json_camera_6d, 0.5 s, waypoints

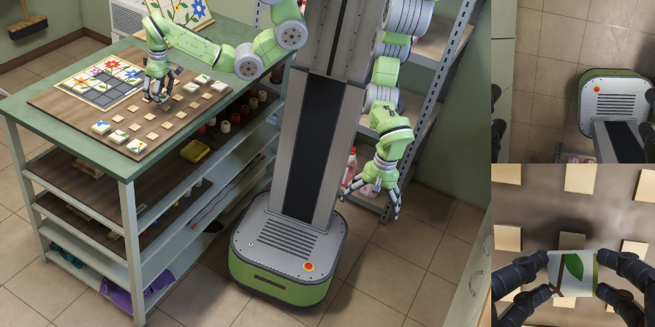R -292 -232 1701, -8 75 66, -41 58 -71, 41, tips 18 -29 146, 18 28 146, -18 29 146, -18 -29 146. L 352 112 1413, -8 75 66, -91 -32 25, 126, tips 18 74 147, 18 -74 147, -18 -74 147, -18 74 147. Base. Camera 1034, 8 -75 -66
{"right": {"position": [-0.292, -0.232, 1.701], "rotation": [0.909, 0.327, -0.258, -0.408, 0.578, -0.707], "gripper": 0.041, "thumb": [0.018, -0.029, 0.146], "index": [0.018, 0.028, 0.146], "middle": [-0.018, 0.029, 0.146], "ring": [-0.018, -0.029, 0.146]}, "left": {"position": [0.352, 0.112, 1.413], "rotation": [-0.396, 0.581, -0.711, -0.915, -0.319, 0.248], "gripper": 0.126, "thumb": [0.018, 0.074, 0.147], "index": [0.018, -0.074, 0.147], "middle": [-0.018, -0.074, 0.147], "ring": [-0.018, 0.074, 0.147]}, "base": [0.000, 0.000, 0.000]}

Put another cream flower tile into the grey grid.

{"right": {"position": [-0.388, -0.256, 1.716], "rotation": [0.893, -0.237, 0.382, 0.441, 0.620, -0.648], "gripper": 0.026, "thumb": [0.018, -0.013, 0.142], "index": [0.018, 0.006, 0.139], "middle": [-0.018, 0.006, 0.140], "ring": [-0.018, -0.006, 0.139]}, "left": {"position": [0.350, 0.112, 1.413], "rotation": [-0.396, 0.582, -0.710, -0.915, -0.318, 0.249], "gripper": 0.126, "thumb": [0.018, 0.074, 0.147], "index": [0.018, -0.074, 0.147], "middle": [-0.018, -0.074, 0.147], "ring": [-0.018, 0.074, 0.147]}, "base": [0.000, 0.000, 0.000]}
